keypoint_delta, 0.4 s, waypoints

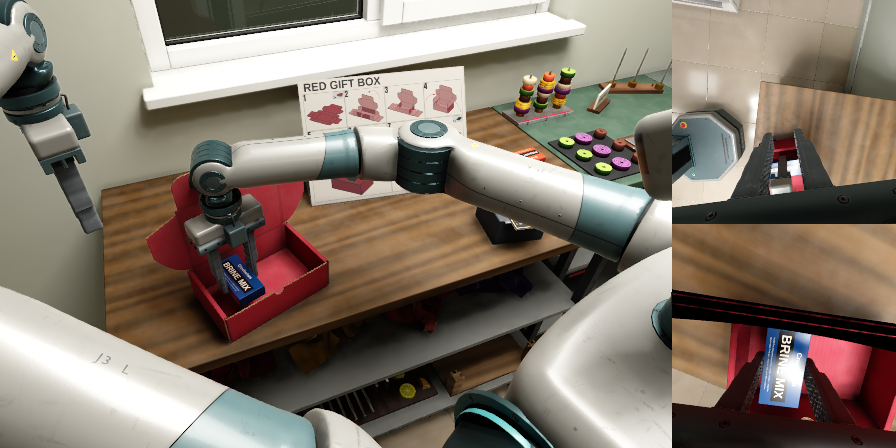R -194 683 607, 0 100 0, 78 0 62, 54. L -361 439 509, 0 100 0, -62 0 79, 30. Base. Camera 751, 0 67 74, 100 0 0

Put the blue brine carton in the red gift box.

R500548502504501503497501498 L500500500500500500500500500 B500500500
